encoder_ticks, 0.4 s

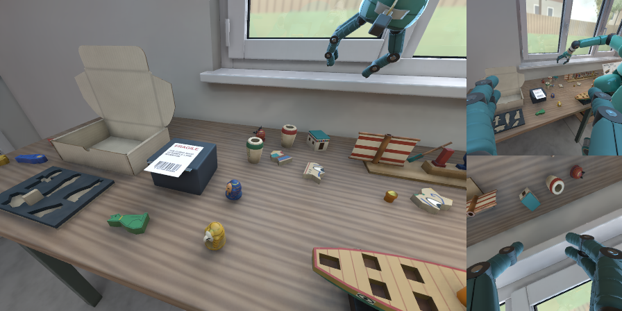R joints 84 95 -79 112 67 -61 10, 524 -432 244, 53 -19 -83, 71 64 30, 61, tips 0 -40 145, 12 39 146, -12 39 146. L joints 7 45 63 123 -51 90 -116, 278 354 432, 50 -86 -11, -86 -51 -1, 126, tips 0 75 145, 12 -74 147, -12 -74 147. Torso joints 477. Base. Head -20 33. Camera 192 -30 290, 79 -29 -55, -34 -94 0
3007,3125,1151,3325,2812,1353,2164,61,0,-40,145,12,39,146,-12,39,146,2133,2556,2768,3451,1464,3074,730,126,0,75,145,12,-74,147,-12,-74,147,477,0,0,2048,1821,2424

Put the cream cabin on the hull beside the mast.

2992,3028,1129,3147,2960,1338,1859,62,0,-40,145,12,39,146,-12,40,146,2133,2556,2768,3450,1465,3074,730,126,0,75,145,12,-74,147,-12,-74,147,477,0,0,2048,1821,2424
